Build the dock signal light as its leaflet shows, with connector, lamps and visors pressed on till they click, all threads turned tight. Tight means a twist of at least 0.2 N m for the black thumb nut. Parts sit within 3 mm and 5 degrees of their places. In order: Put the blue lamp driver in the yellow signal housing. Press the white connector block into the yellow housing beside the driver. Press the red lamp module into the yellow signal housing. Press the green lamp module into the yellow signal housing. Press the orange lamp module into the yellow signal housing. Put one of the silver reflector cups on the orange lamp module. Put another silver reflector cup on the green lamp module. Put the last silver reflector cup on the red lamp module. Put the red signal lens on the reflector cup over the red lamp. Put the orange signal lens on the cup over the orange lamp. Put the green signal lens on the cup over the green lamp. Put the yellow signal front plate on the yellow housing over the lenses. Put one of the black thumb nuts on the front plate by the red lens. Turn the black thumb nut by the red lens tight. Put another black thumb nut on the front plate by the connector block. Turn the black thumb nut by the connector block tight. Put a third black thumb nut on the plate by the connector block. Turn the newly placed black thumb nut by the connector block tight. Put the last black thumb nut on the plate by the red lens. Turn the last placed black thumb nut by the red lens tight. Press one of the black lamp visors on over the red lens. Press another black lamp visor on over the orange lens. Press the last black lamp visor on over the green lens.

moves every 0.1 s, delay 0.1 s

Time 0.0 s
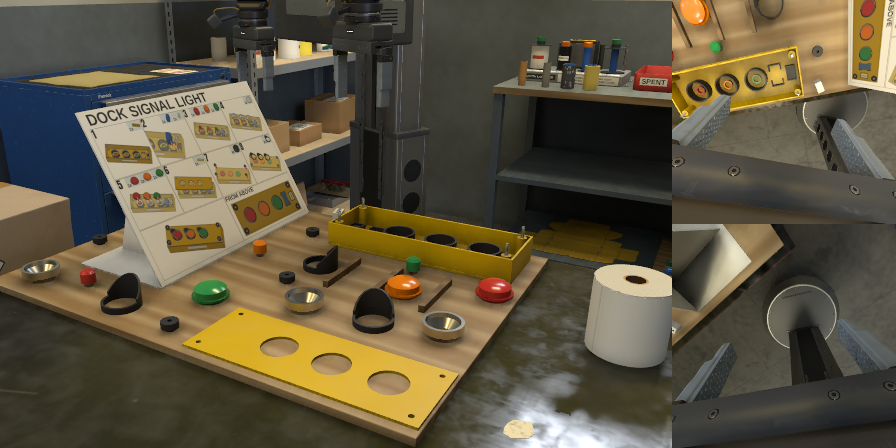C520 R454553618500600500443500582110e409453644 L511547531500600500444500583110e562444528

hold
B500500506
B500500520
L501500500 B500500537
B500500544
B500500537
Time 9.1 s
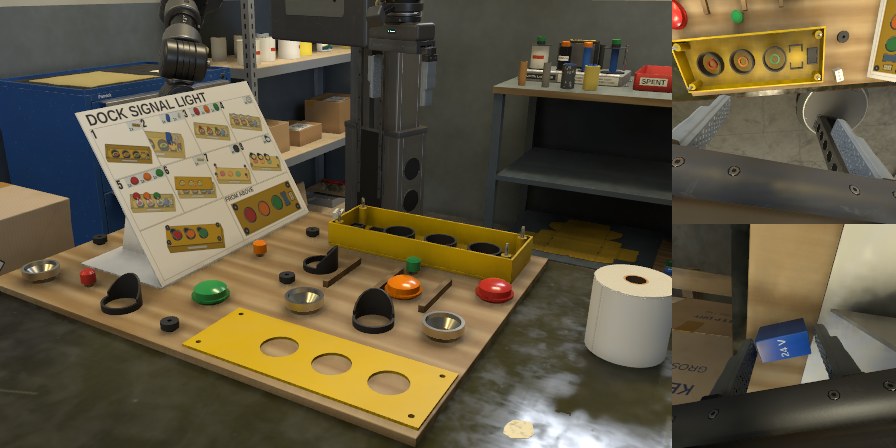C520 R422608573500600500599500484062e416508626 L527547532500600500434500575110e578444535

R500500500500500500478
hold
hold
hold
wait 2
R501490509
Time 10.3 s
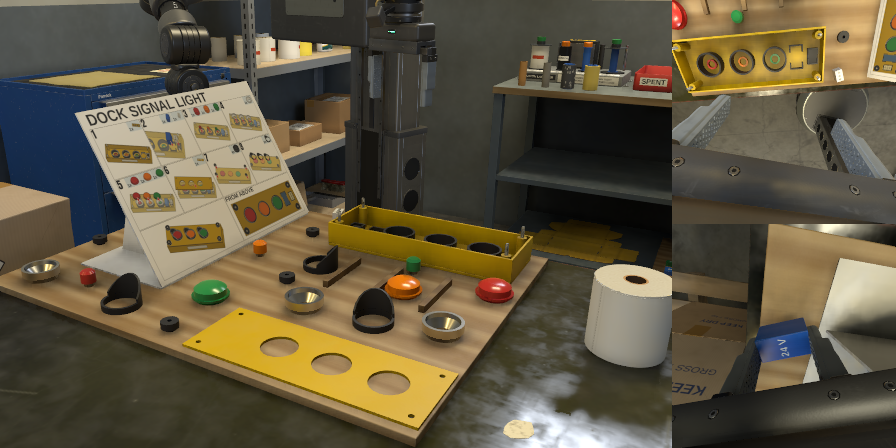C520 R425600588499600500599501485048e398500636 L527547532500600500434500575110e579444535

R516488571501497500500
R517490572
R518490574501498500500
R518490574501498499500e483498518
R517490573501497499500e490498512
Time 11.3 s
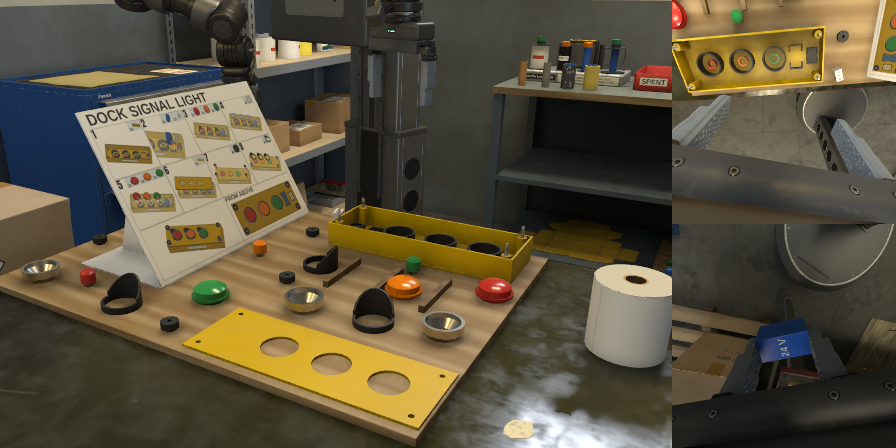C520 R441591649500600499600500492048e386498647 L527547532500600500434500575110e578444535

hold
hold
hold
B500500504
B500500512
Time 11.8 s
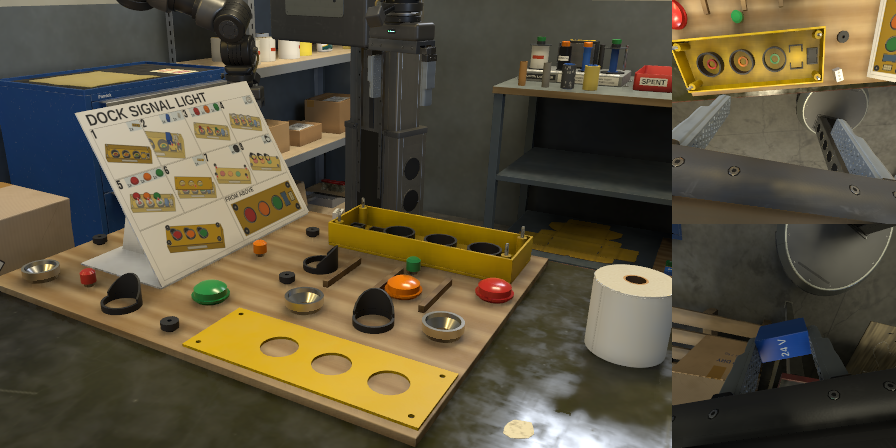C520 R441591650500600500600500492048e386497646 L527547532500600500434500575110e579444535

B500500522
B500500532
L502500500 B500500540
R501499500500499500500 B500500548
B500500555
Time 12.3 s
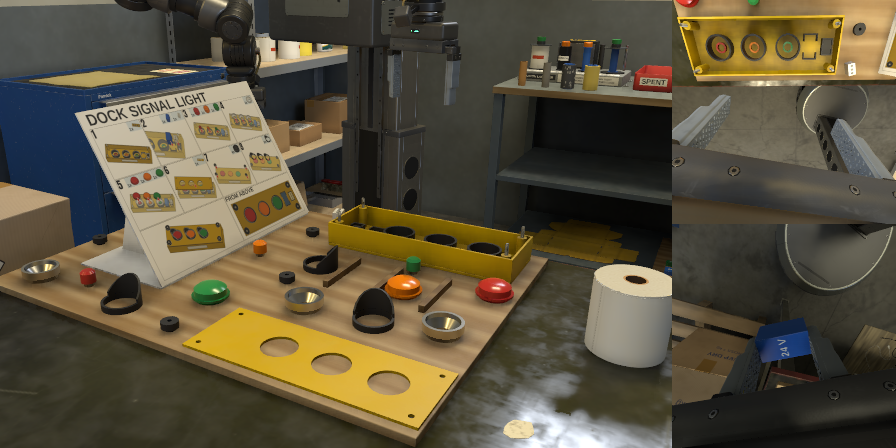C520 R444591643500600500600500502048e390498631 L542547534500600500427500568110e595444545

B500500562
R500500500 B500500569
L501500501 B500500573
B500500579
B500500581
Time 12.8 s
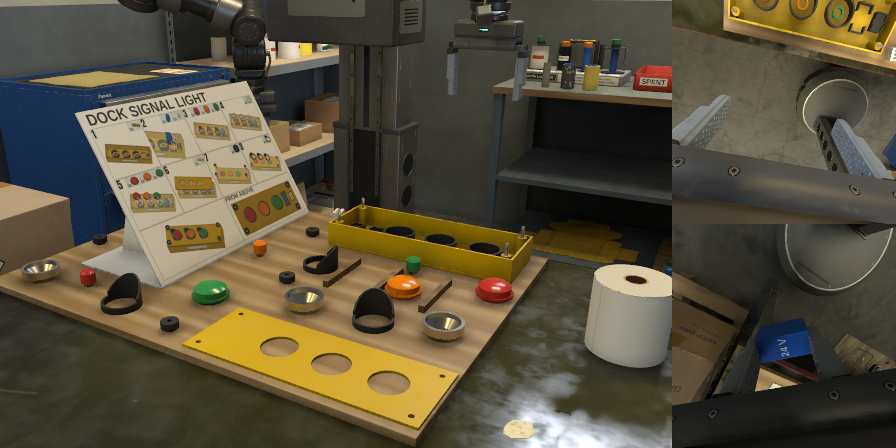C520 R453591627500600500596500526048e404498602 L574547546500600500413500549110e624444569

B500500584
R500500500 B500500585
B500500587
B500500585
B500500585
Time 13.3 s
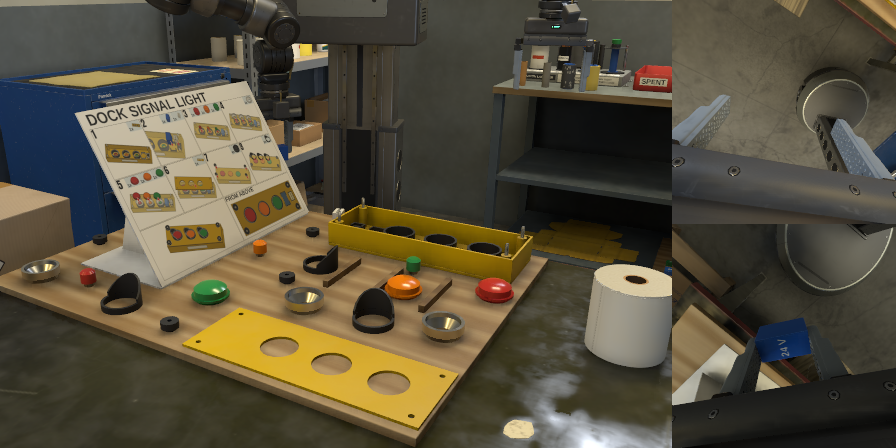C520 R469591611500600500584500554048e430498573 L609547570500600500402500520110e650444608

B500500582
B500500580
B500500575
B500500570
B500500562
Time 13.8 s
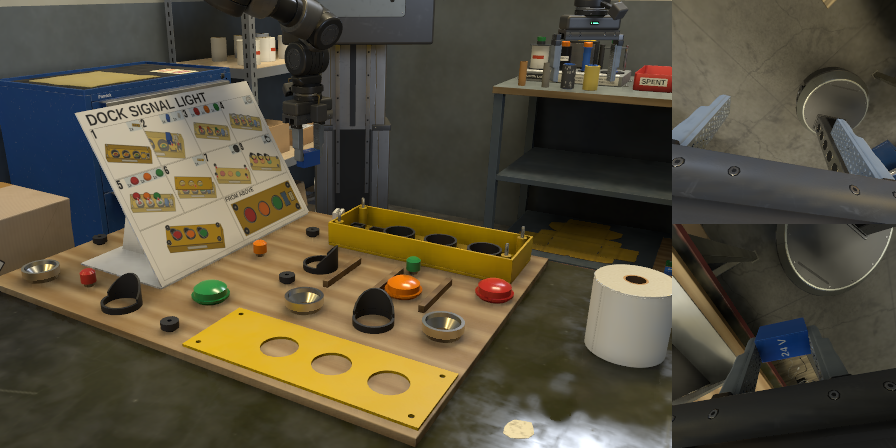C520 R488591602500600500565500576048e460498554 L634547602500600500400500492110e662444648

B500500558
B500500550
B500500542
L500500499 B500500533
R499500500 B500500524
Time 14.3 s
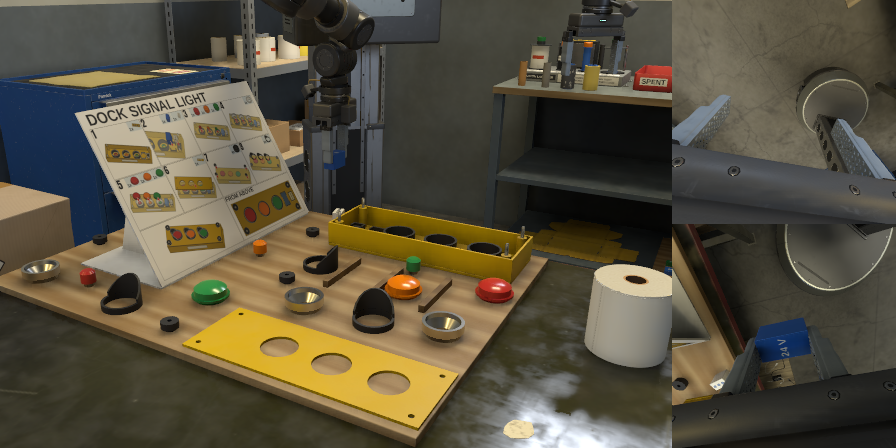C520 R501591599500600500550500586048e481498547 L645547625500600500403500474110e664444674

B500500514
R498500500 L499499498 B501500506
B510500501
B524500499
B540500499
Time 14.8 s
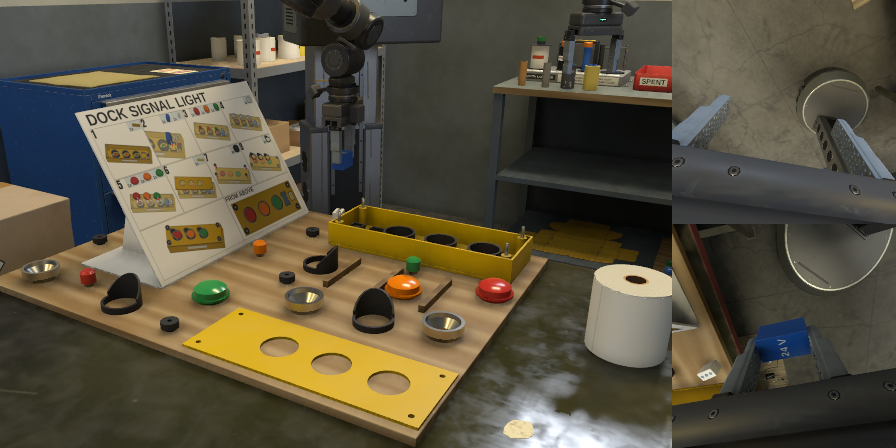C520 R504591597500600499547500588048e485498542 L647547628500600500405500470110e665444674

R502501495 B551500499
B558500499
L500501498 B558500499
B554500500
B542500500
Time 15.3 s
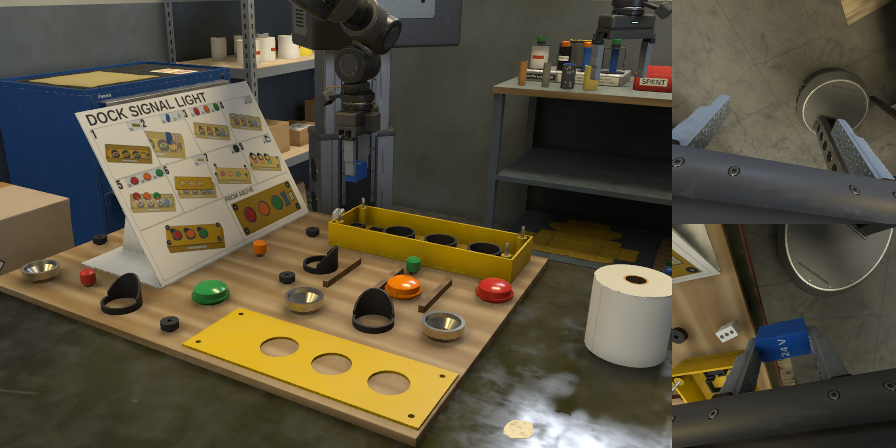C520 R512591570500600500547500588048e493498516 L655548600500600500404500471110e673444647

B527500500
B511500498
B502500488
B499500472
B499500461
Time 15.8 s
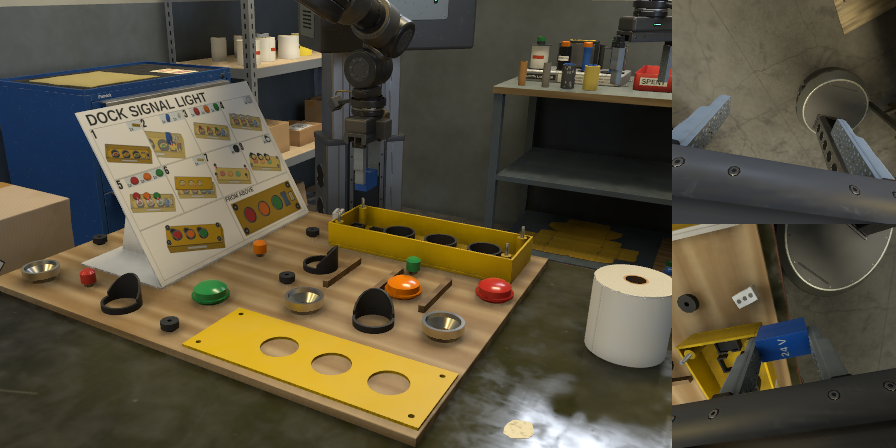C520 R514591561500600500549500587048e491498510 L657548589500600500404500472110e675444635

R498501497500501500500 L499500496 B500500464
R499501497 B500500480
hold
L502500504
hold
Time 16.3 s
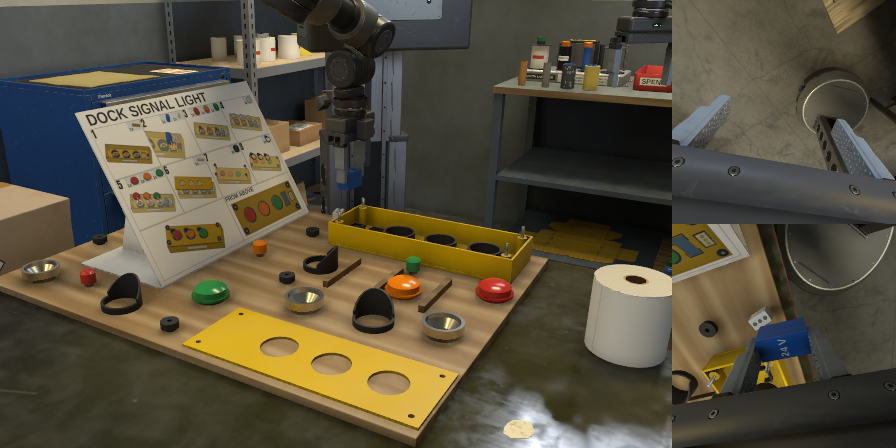C520 R507591562500600500557500582048e483498513 L652547578500600501402500480110e675444624

hold
hold
hold
hold
R501499501
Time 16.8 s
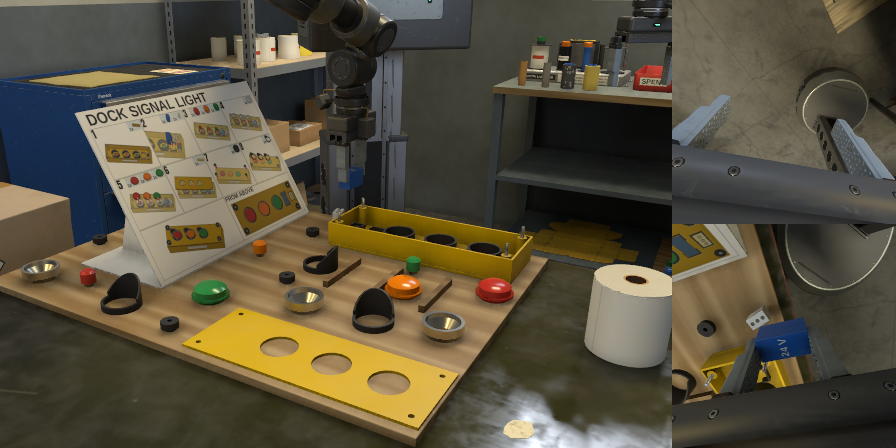C520 R507591562500600500557500582048e483498513 L652547579500600500402500480110e675444625

hold
hold
R497499484
R495499467500499500500
R498498449500498500500
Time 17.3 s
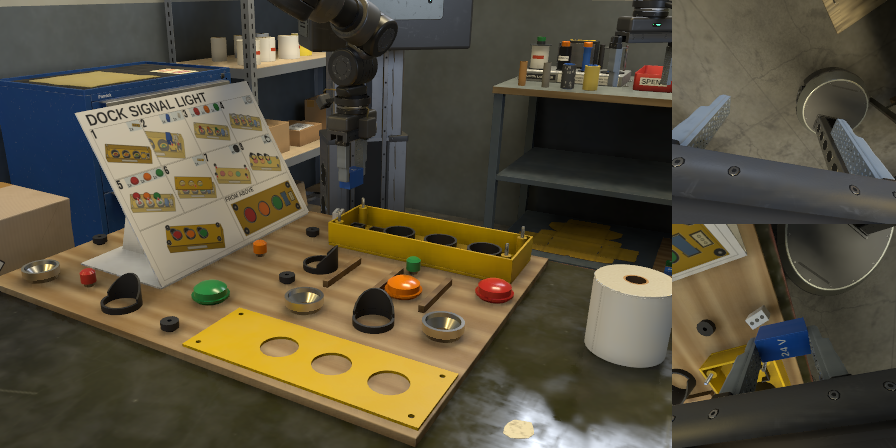C520 R507591559500600500557501582048e477496511 L653548579500600500402500480110e675444625

R504498440500497500500
R519500440500497499500
R531503448500497499500e500493500
R531511465
R521517481
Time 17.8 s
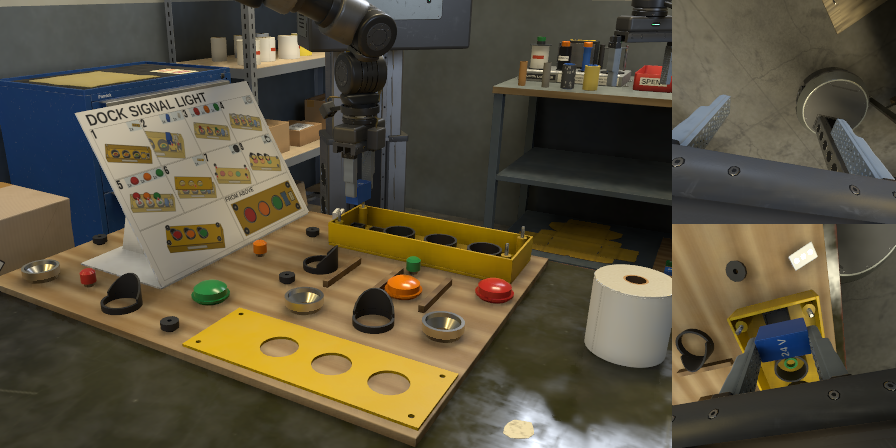C520 R514591533500600501553499585048e468492510 L652547579500600500402500480110e675444625

R508515494499499500500
R501507498
R499501500
hold
hold
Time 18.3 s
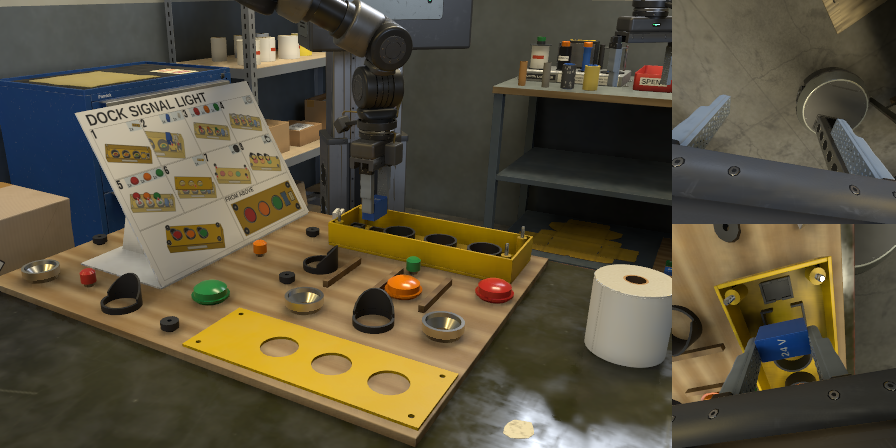C520 R517596530500600500552500585048e469495510 L652547579500600500402500480110e675444625

hold
R499506501
R498512501
R497516502
R499515501
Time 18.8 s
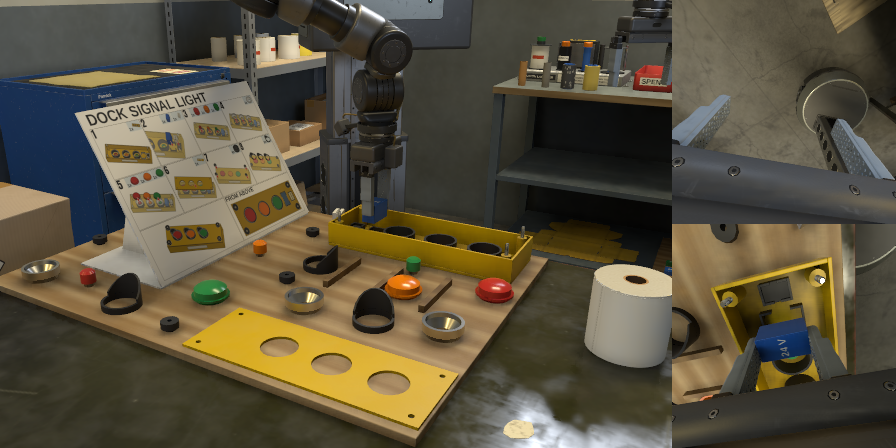C520 R517599531500600500552500586048e469498511 L653547579500600500402500480110e675444625

R499515500
R500514500
R500514500
R500512501
R500508500
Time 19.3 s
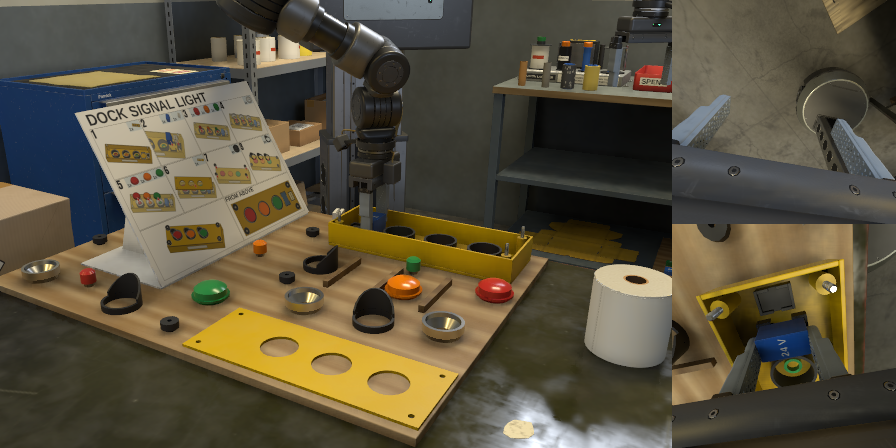C520 R517606531500600500552500585048e470504512 L653547579500600500402500480110e675444625

hold
hold
hold
hold
R500500500
hold
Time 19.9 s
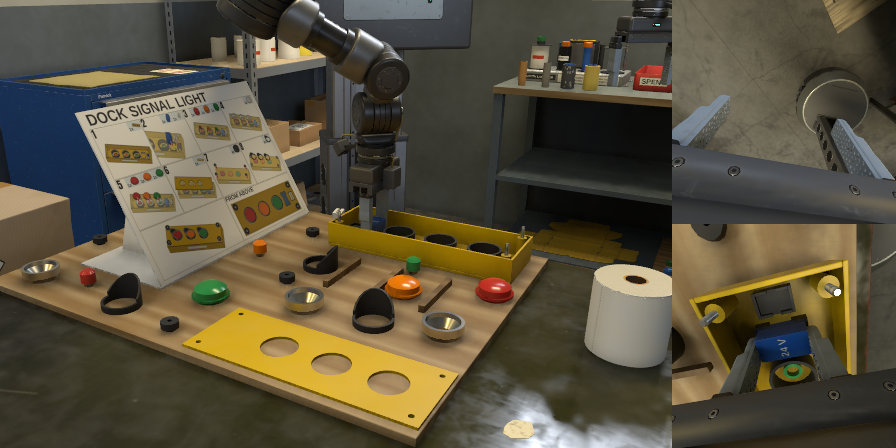C520 R517607531500600500552500586048e470504512 L653547579500600500402500480110e675444625

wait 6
R500500500500500500511
hold
hold
hold
hold
hold
R500489500
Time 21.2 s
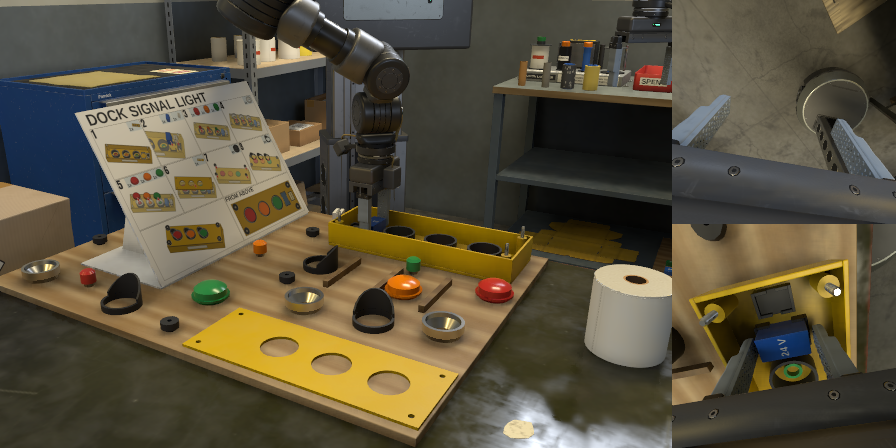C520 R517607531500600500552500586059e470504512 L653547579500600500402500480110e675444625

R499478501
R496465505500498500500
R491462513500496500492
R482471527500491500500
R474487540500487500500
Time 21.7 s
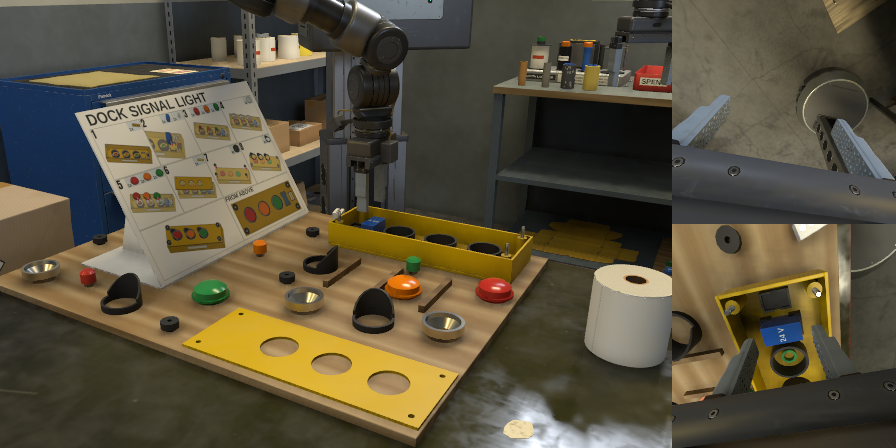C520 R514593535501600499547500588051e467494510 L653547579500600500402500480110e675444625

R469500547501485501500
R471506544501486501500e504512501
R477507535501488501500
R484505526500491500500
R492502514
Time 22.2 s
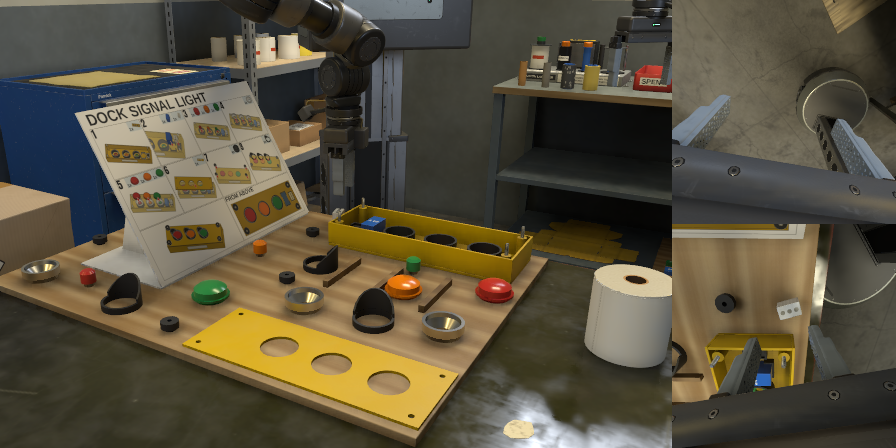C520 R502594554500600500527500596051e468499511 L653547579500600500402500480110e675444625

hold
hold
hold
R500512500
R500523500
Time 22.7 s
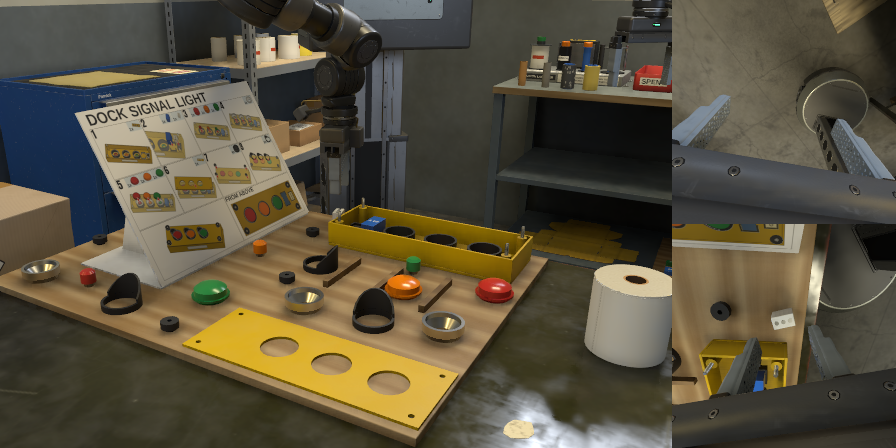C520 R501595556500600500526500596051e469501511 L653547579500600500402500480110e675444625

R499532500
R499532499500501500500
R499528500
R500520500
R500510500
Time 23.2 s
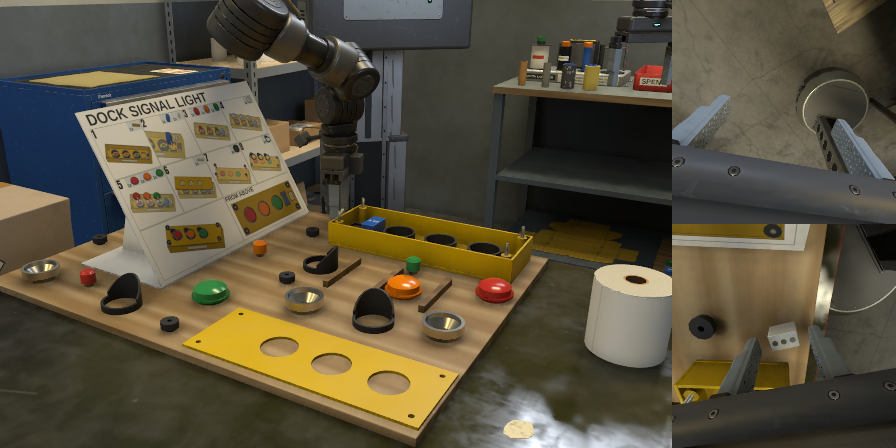C520 R501609556500600500527500596051e465513514 L653547579500600500402500480110e675444625

hold
R500500500
R500500500500500500469
hold
hold
hold
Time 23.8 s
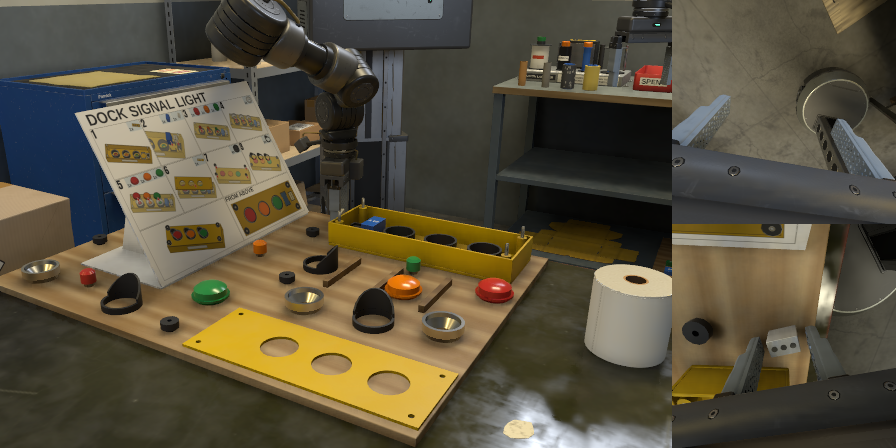C520 R501610555500600500527500596031e465514514 L653547579500600500402500480110e675444625

hold
hold
hold
R500500500500500500490
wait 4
R500487500
R501473497500501500500e506474493
R506460486500505500500e504459490
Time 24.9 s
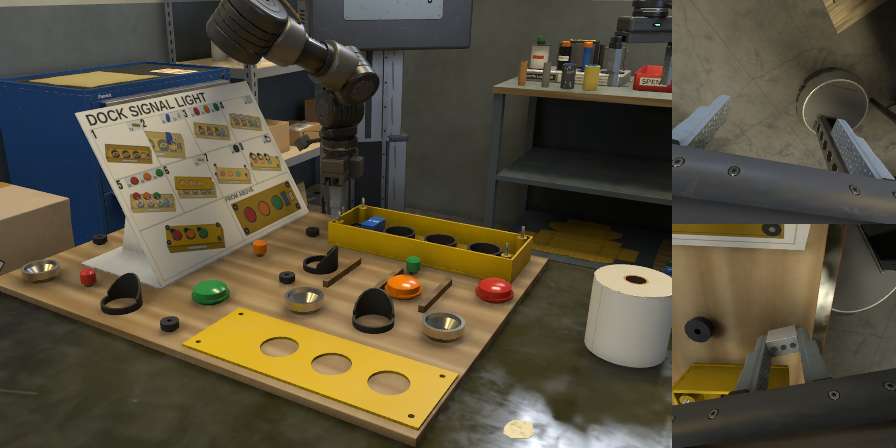C520 R501606555500600500528500596028e466510513 L653547579500600500402500480110e675444625

R510459474500510500500e498454491
R516469460500516500500e491460493
R518484454500518500500
R514503462500515500500
R509514475500509500500
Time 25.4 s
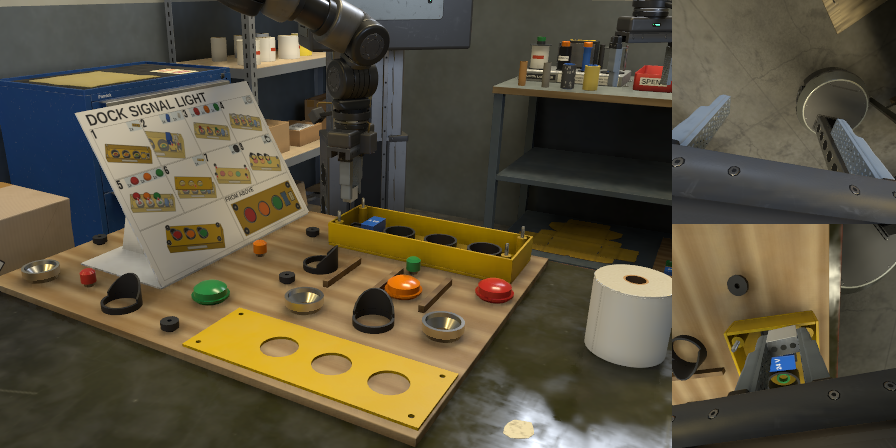C520 R508594538500600500549500587028e463495510 L653547579500600500402500480110e675444625

R503514490500504500500
hold
R500501500
hold
hold
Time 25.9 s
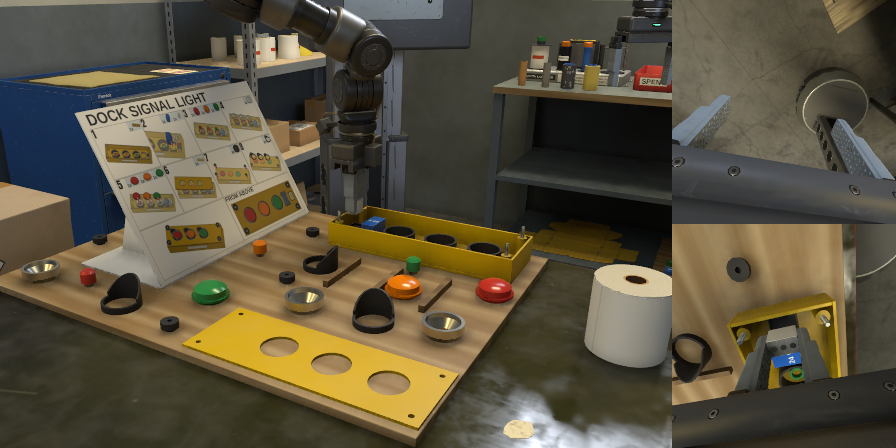C520 R509598536500600500552500586028e463498510 L653547579500600500402500480110e675444625

R500505500
R500510501
R500514501
R500514501
R500514500
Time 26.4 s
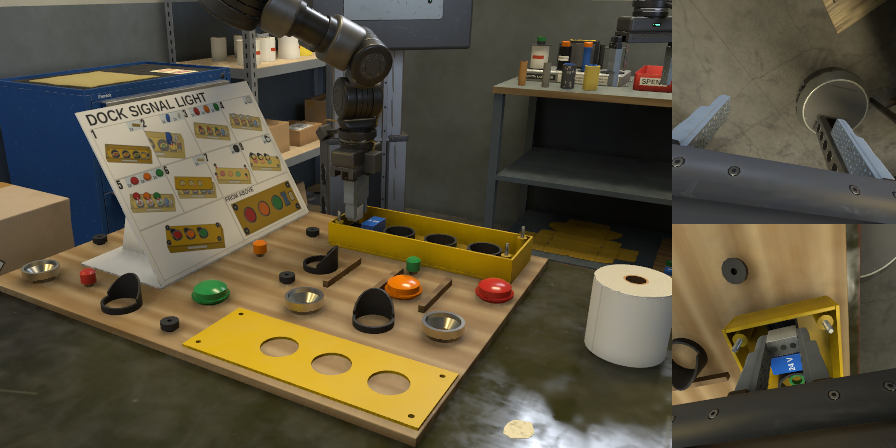C520 R509602536500600500552500586028e463502511 L653547579500600500402500480110e675444625

R500514500
R500514500
R499513500
R500511500
hold
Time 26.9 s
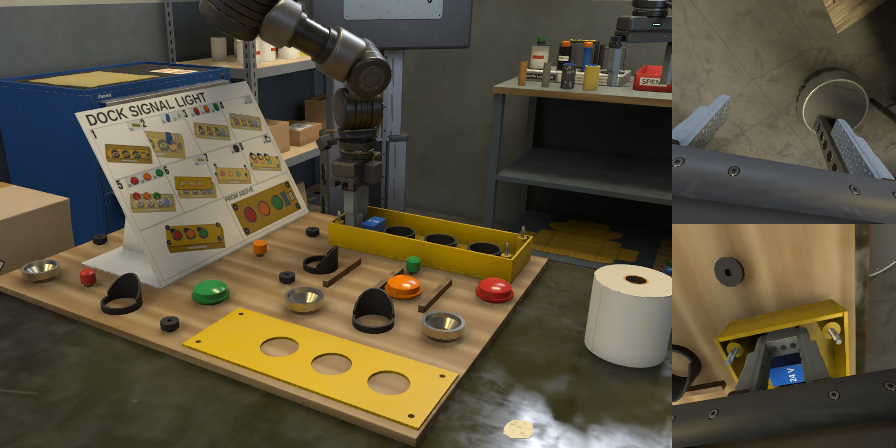C520 R509606536499600500552500586028e463505512 L653547580500600500402500480110e675444625

hold
hold
R500506500
R500502500
R500500500
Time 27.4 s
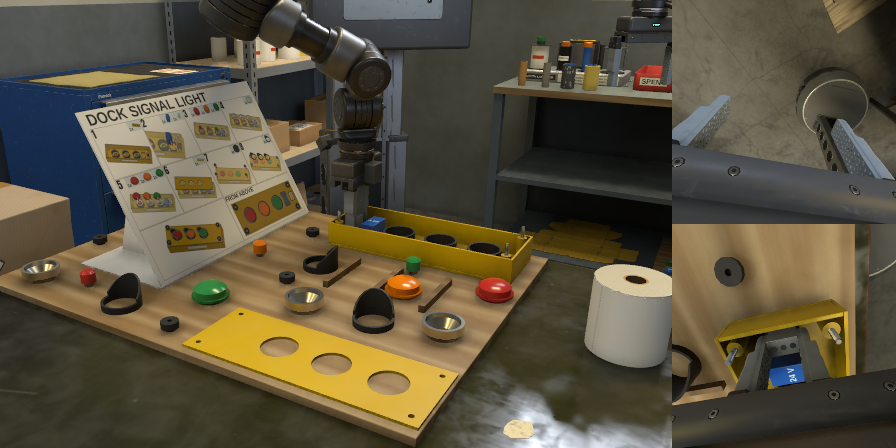C520 R509606536500600500552500586028e463505512 L653548579500600500402500480110e675444625

R500499500
hold
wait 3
R500499500500500500510
hold
hold
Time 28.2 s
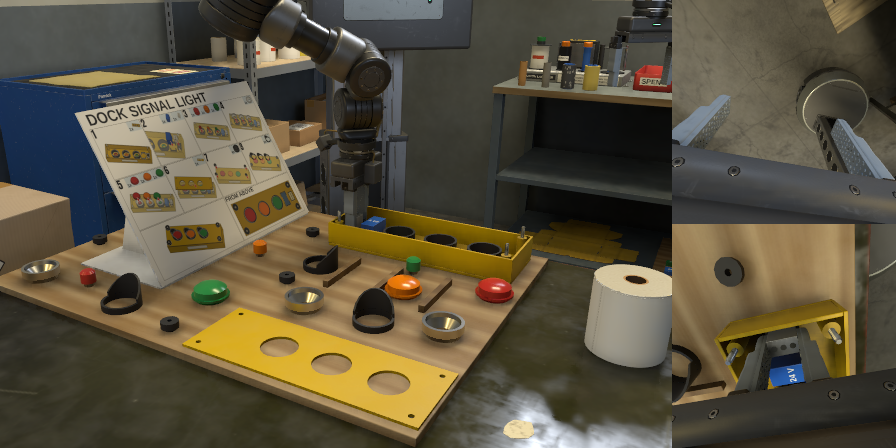C520 R509606536500600500552500586031e463505512 L653547579500600500402500480110e675444625

hold
hold
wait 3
R500485500
R499469499
R494455492500502500500e491460495
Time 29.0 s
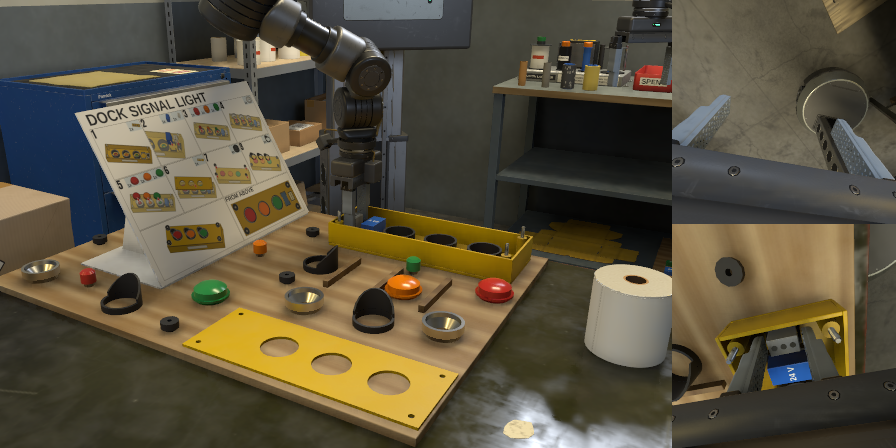C520 R509602535500600500552500586038e462501511 L653547579500600500402500480110e675444625

R486452484500504500500
R474459471501508501500
R464471460501511501500
R456486450502514502500
R454496446502514502500
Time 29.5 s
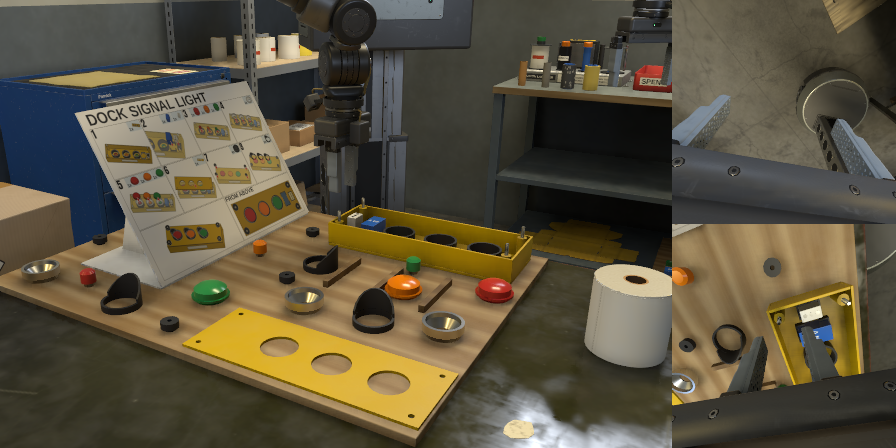C520 R498584523499600501561500579038e445485512 L653547579500600500402500480110e675444625

R453503444502515502500e462497510
R452506443501515502507e468498509
R452507444501515502500e474500507
R451506443501515501500e482502506
R452507444501515501500e490506503
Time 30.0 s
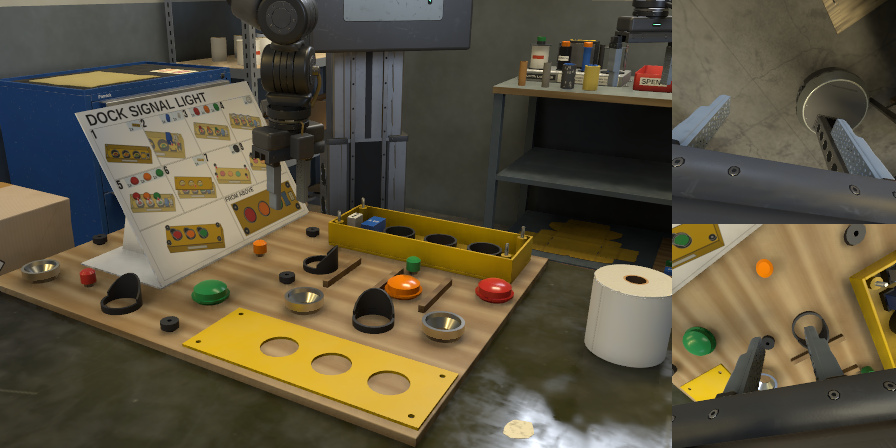C520 R475585497497600505579500562045e430484516 L653547579500600500402500480110e675444625

R451507442501516501500e499508500
R452507444501516502500e511509496
R452507445501516502500
R451507452502515502500
R446508460502516502500
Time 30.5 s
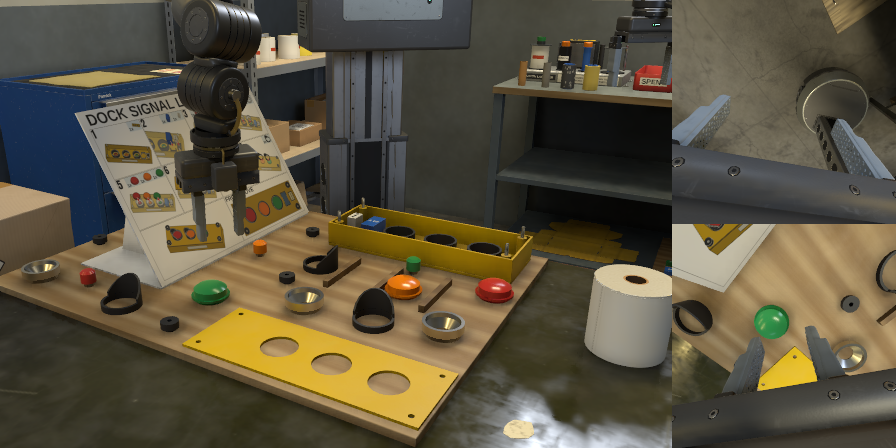C520 R452588470497600509592499539045e436490514 L653547579500600500402500480110e675444625

R440509478502518501500
R435508496501519501500
R433508518502519501500
R436508534502517501500
R442507542502515501500
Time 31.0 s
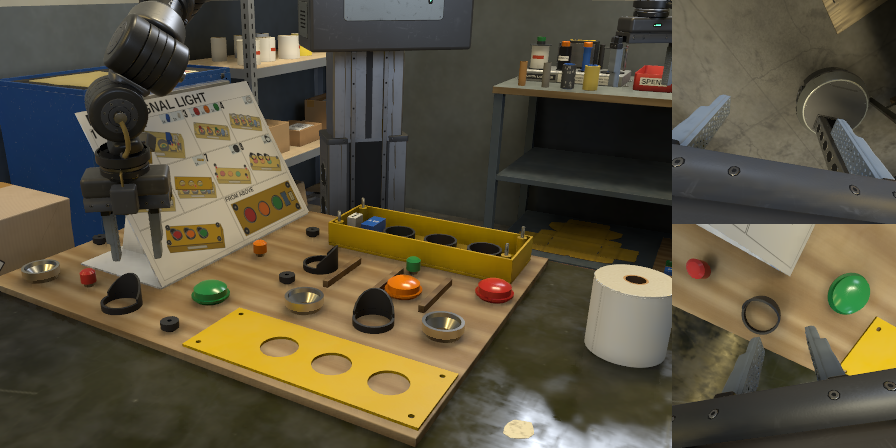C520 R422592467499599513600500510045e430498516 L653547579500600500402500480110e675444625

R450505541502513500500
R461504534502511500500
R471503525501508500500
R484502514501505500500
R493500506
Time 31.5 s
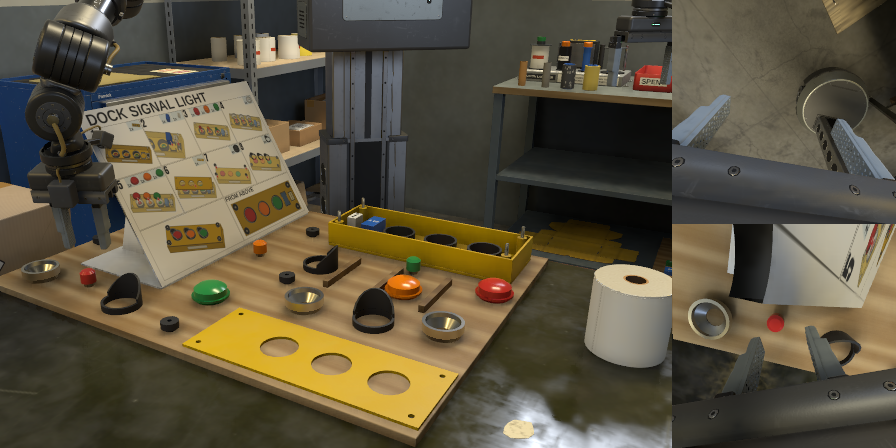C520 R402595483502599516600500491045e410496527 L653547579500600500402500480110e675444625

R499500501
hold
hold
R500511500
R500521500
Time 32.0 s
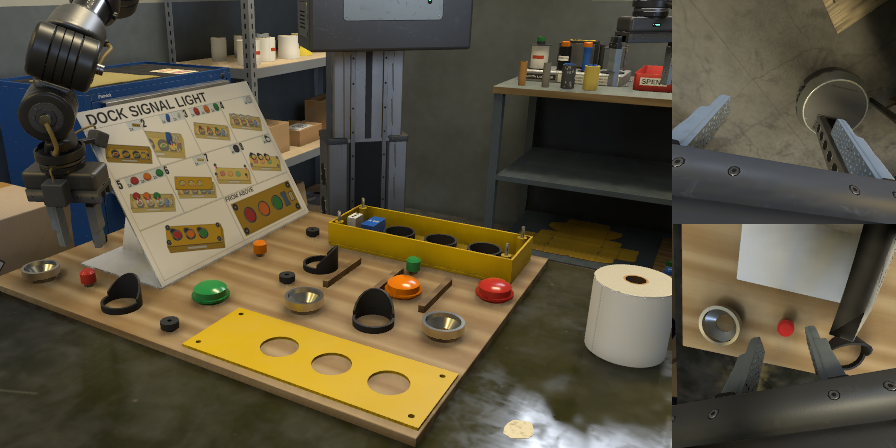C520 R401595484502599516599500490045e411497526 L653547579500600500402500480110e675444625

R500530500
R501530499
R500525499
R500516499
R500508500
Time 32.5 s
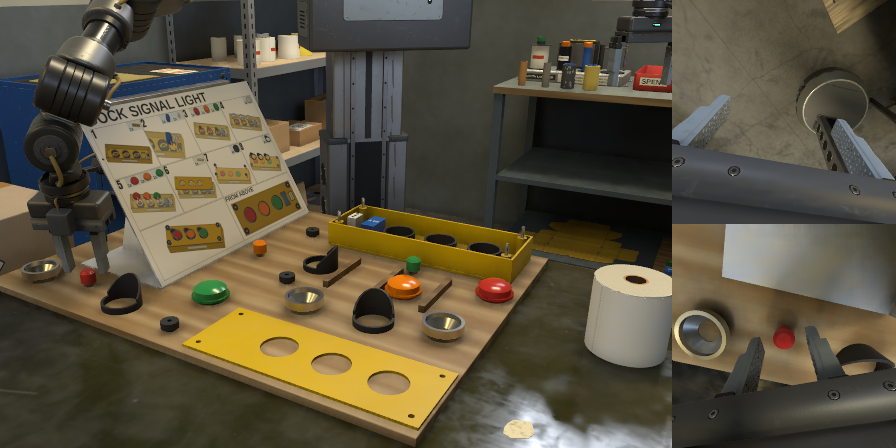C520 R401607484502599517599500490045e417507524 L653547579500600500402500480110e675444625

hold
hold
R500499500499500500469
hold
hold
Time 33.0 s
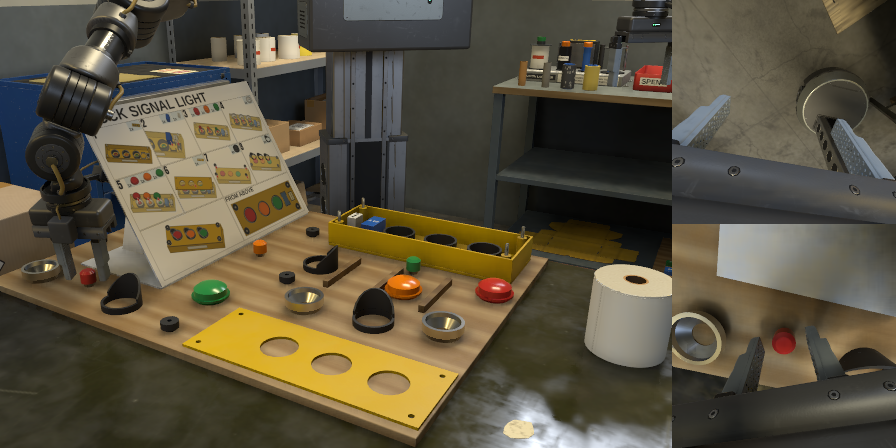C520 R401609484502599516599500490041e416507525 L653547579500600500402500480110e675444625

hold
R500500500
hold
hold
R500500500500500500490
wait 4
R505489497500501500500
R511478493500502500500
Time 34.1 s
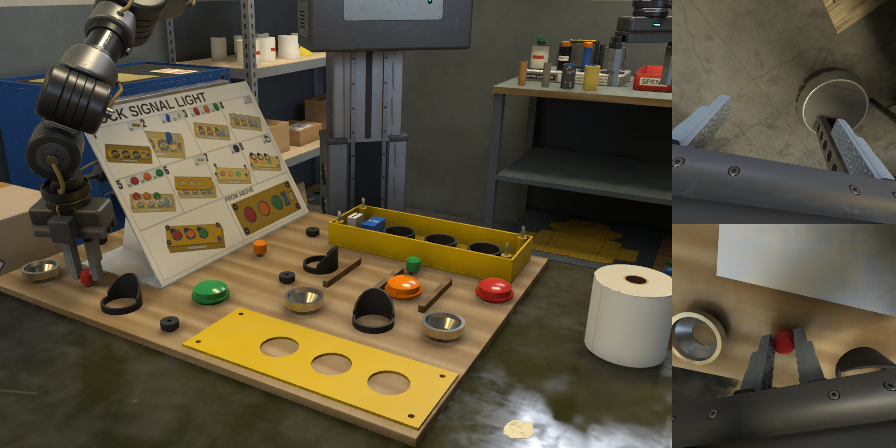C520 R401609484502599516599500490022e416507525 L653547579500600500402500480110e675444625

R519472488500503500500
R527474485501504500500
R538474482501505500500
R547474483500507500500
R558476489500507500500
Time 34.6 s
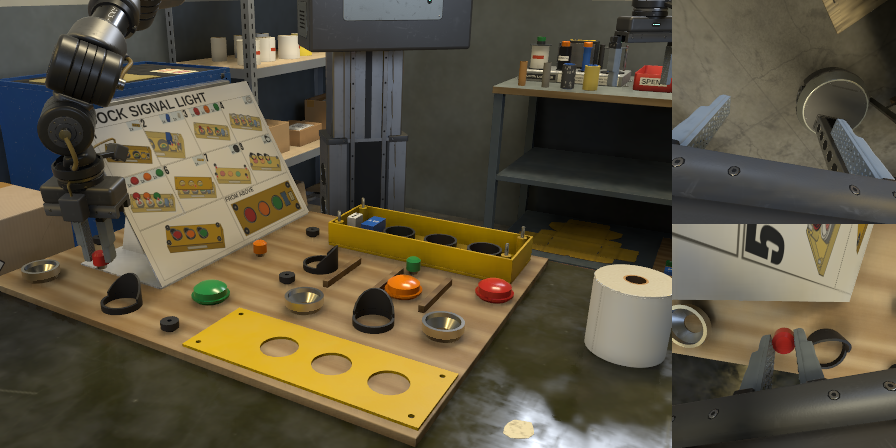C520 R413596477503599516599500483022e420498521 L653547579500600500402500480110e675444625

R563481499500507500500
R568487509500506500500
R570491515500507500500e504491496
R573495518501507499500e510494496
R572497520501509499500e515496493
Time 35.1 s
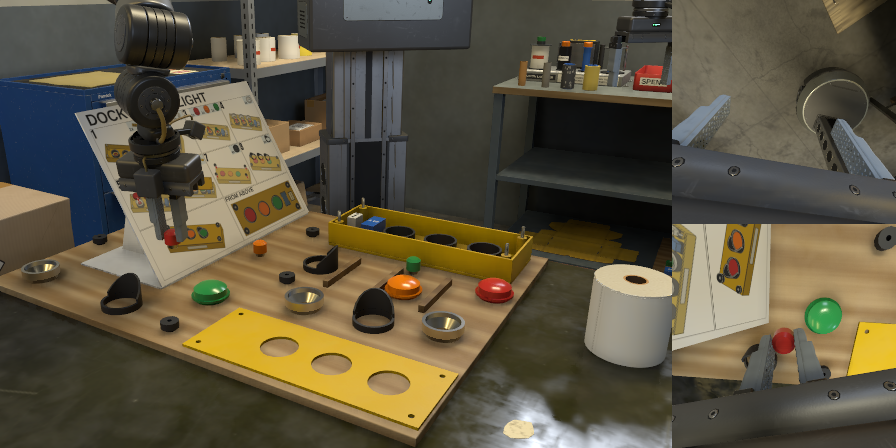C520 R445589478504599515596501472022e423493519 L652547579500600500402500480110e675444625

R572499522500510499500e517502492
R570500522500511500500e523504491
R572502522500511500500e530507490
R572502519501511500500
R573502517501510499500
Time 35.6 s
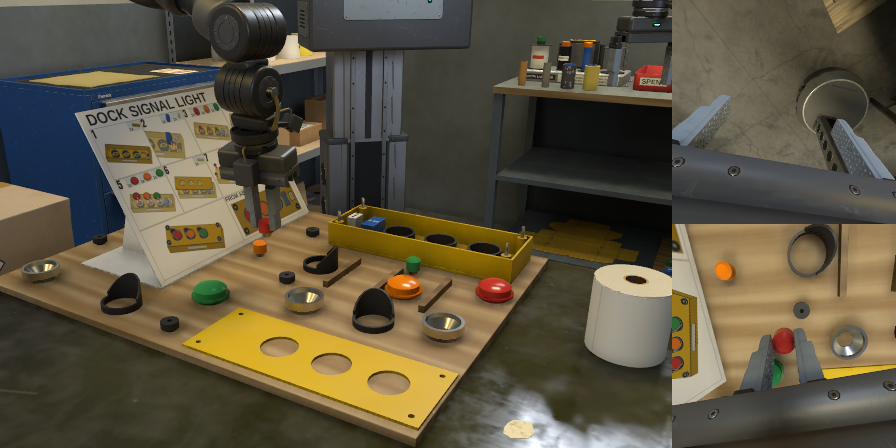C520 R479589488506599514590500456022e436495514 L653547579500600500402500480110e675444625

R572502514500509499500
R572503513500509500500
R573504512500508500500e560502493
R574505512500508500500e563500497
R574506512499508500500e562503502
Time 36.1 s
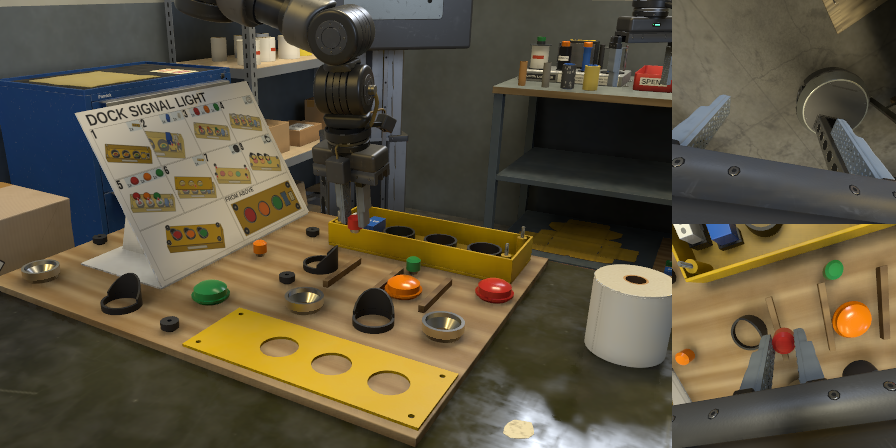C520 R514590494509599514583501444022e462498510 L652547579500600500402500480110e675444625

R573506513500508500500e564509507
R572508514500508499500
R570509514500508499500
R566510514499508500500
R554508512499507500500
